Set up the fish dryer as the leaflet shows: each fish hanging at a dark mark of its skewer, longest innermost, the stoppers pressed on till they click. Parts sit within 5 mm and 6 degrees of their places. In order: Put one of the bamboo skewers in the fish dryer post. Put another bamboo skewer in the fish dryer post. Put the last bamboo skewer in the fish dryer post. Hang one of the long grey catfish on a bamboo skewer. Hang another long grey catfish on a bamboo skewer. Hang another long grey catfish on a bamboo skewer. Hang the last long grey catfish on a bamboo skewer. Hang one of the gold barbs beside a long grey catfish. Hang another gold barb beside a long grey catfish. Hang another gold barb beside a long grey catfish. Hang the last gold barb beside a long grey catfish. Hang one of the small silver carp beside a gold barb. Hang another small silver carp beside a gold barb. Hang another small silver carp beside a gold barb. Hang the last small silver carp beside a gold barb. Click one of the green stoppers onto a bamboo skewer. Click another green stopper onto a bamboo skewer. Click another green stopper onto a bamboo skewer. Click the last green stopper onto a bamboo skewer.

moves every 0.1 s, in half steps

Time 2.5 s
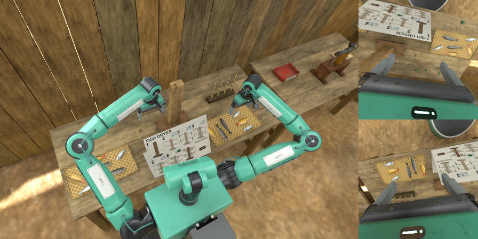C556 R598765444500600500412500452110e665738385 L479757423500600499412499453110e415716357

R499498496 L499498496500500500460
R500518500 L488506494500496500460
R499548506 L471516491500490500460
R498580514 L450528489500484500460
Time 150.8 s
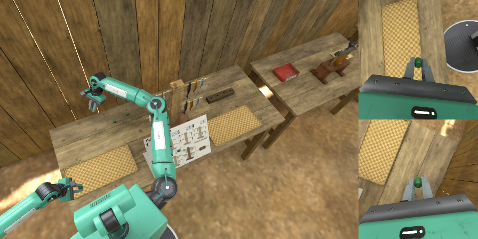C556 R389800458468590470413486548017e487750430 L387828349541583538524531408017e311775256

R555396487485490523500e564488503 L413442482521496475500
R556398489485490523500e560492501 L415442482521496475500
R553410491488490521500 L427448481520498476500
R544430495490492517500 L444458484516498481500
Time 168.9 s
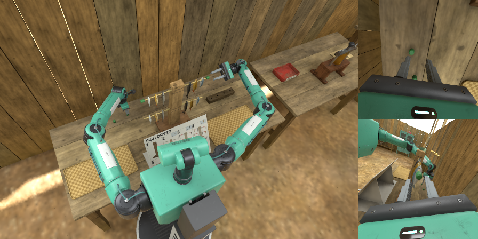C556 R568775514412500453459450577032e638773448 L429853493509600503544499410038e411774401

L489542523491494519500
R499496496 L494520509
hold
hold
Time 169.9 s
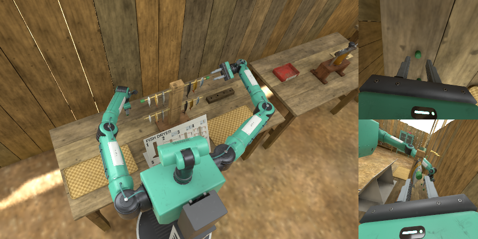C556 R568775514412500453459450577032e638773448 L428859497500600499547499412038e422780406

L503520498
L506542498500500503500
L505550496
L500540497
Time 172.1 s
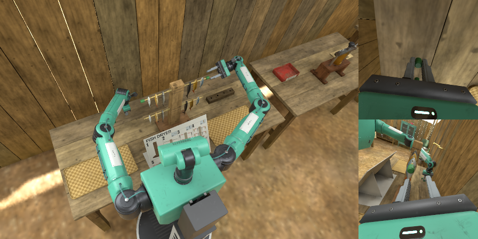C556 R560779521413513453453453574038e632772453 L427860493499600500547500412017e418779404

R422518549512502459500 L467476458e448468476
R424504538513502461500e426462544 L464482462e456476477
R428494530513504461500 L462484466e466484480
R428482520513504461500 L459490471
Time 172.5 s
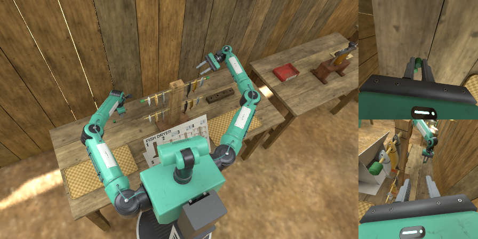C556 R547780529419538456443460571038e618765462 L420857486499600500547500412017e406772398

R429480512513504461500 L456498473
R435472503513504461500 L452498475
R442468495513506463500 L454496474
R453468490512506469500 L461496477
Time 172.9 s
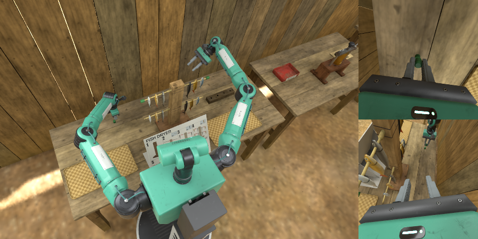C556 R532775530433565464435471570038e609755465 L410857481500600499547500412017e400771393

R466474488510504476500 L471496481
R483484490507502485500 L485498489
R495494496
hold
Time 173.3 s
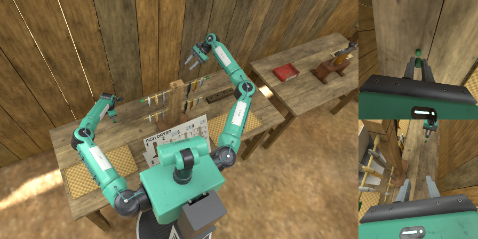C556 R529772529439572468433475570038e606750465 L407857479500600499547500412017e397771391

hold
hold
B500505502
B499514505
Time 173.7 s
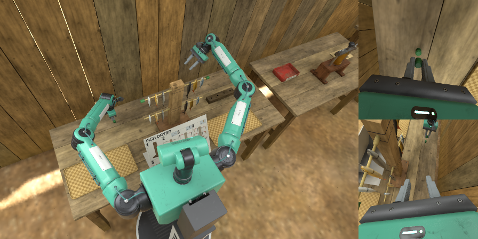C556 R528772529439572467433475570038e605750465 L406857479499600499547500412017e396771391

B499524509
B498534513
B498543517
L499498496 B497552519
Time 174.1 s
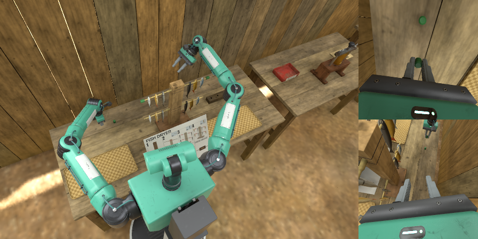C556 R506772520440572465430475567038e589750461 L386857465500600499551500414017e383771379

B496558522
B496564524
B496567526
B495571527
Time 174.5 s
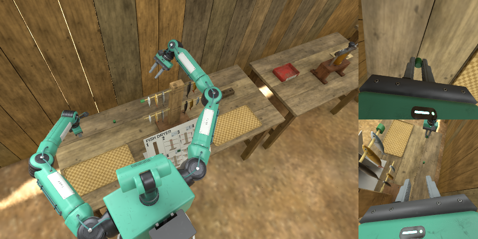C556 R470772504443572461426475562038e558750451 L355857440500600499557500418017e358771355

R499498496 B495571528
B495571528
B495569527
B495566525
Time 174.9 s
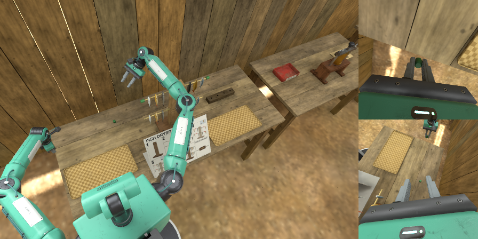C556 R436772486446572457421475556038e524750437 L325857414500600499562500422017e332771326

B496561523
B497555521
B498548518
B498539515
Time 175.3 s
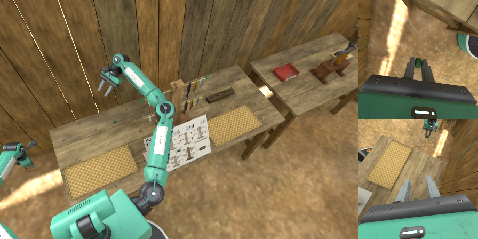C556 R406772467449572454418475551038e498750424 L301857389500600499567500426017e313771302

B498529512
B499519508
B500509504
hold
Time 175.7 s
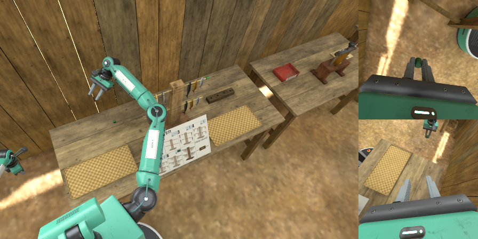C556 R395772459450572452417475549038e487750419 L291857378500600500569500427017e306771292

hold
hold
hold
hold
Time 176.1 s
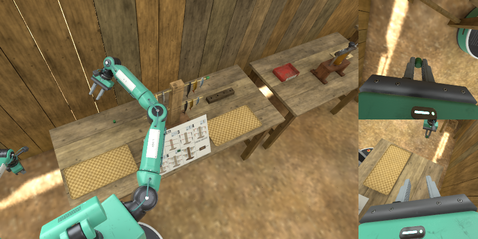C556 R396772460450572452417475549038e487750419 L292857379500600499569500427017e306771292

hold
hold
hold
R491536509504502492500
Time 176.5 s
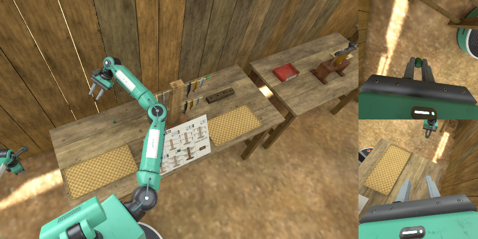C556 R396773460450572452417475549038e487750419 L292857379500600499569500427017e306771292

R481576519510504483500
R474604526513506478500
R474610529515508477500
R474610529516508478500e442518505
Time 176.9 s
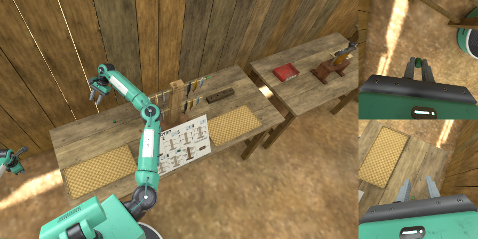C556 R390795466460583462416483551038e480754420 L292857379500600499569499427017e306771292

R476610528518508477500e441524504
R482610526518508477500e441526504
R487614527518508477500
R497614527518508477500
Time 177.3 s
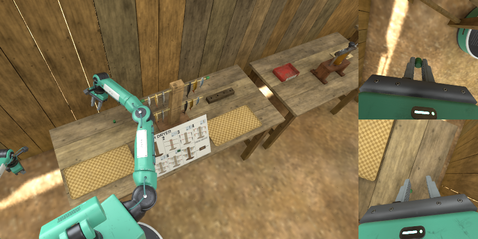C556 R387819472473593474416491554038e470759421 L292857379500600499569500427017e306771292

R508614524520510476500
R523612521520510476500
R537608517520510476500
R553602515521508477500
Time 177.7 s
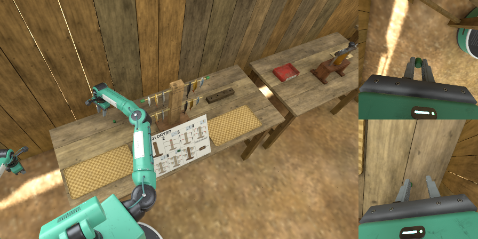C556 R392843477488599488419497559038e466766421 L292857379500600499569500427017e306771292

R565592512519508479500
R572580507517508483500e520512503
R568562505514506485500e520506500
R543532501e510506500
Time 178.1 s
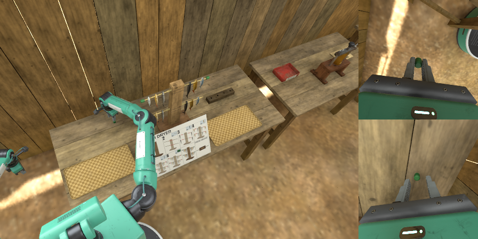C556 R406859479500600500422500562038e471768422 L292857379500600499569500427017e306771292

R516508498503502498500e498508501
R500496497e493506500
hold
hold
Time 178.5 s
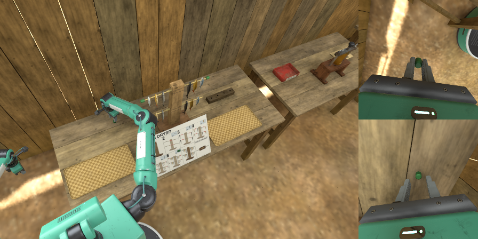C556 R407859479500600500422500563038e473768422 L292857379500600499569500427017e306771292

hold
R502520499
R503544500
R503552500
